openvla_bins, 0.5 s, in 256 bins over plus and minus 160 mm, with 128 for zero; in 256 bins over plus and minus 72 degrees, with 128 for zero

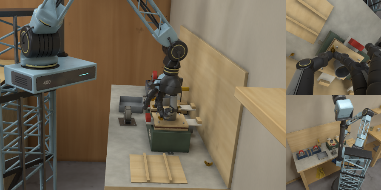R 88 77 1488, -12 92 38, -54 -38 75, 0, tips 0 -13 175, 30 95 177, 0 8 177, -30 95 176. Camera 672, 6 -95 -30

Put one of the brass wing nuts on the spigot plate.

128 129 129 128 128 128 0 128 128 128 128 128 128 128 128 128 128 128 128
